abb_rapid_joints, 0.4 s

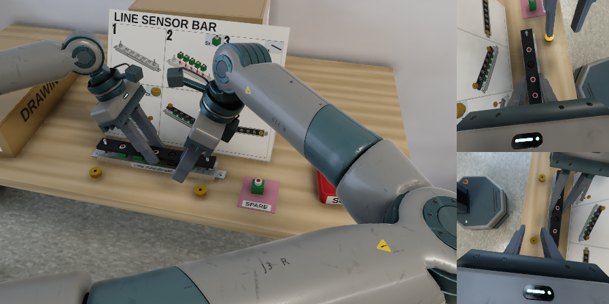R joints 70 76 -66 114 -76 77 -42, 511 -369 91, 9 41 -91, 98 -22 0, 42. L joints 79 -12 -79 59 88 -74 -35, 606 -292 38, -9 -41 -91, -98 22 0, 31. Torso joints 544. Camera 11 -455 604, 73 0 -69, 0 -100 1
T_ROB_R: MoveAbsJ [69.7,76.2,-66.0,114.4,-76.2,76.8,-41.6], vmax, fine, tool0;
T_ROB_R: g_MoveTo 42.1;
T_ROB_L: MoveAbsJ [78.7,-12.0,-79.3,58.6,87.7,-74.2,-35.1], vmax, fine, tool0;
T_ROB_L: g_MoveTo 31.5;
Set_torso [543.7];

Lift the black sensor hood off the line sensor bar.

T_ROB_L: MoveAbsJ [80.2,-11.9,-78.2,59.4,88.3,-75.7,-34.2], vmax, fine, tool0;
T_ROB_L: g_MoveTo 0.0;
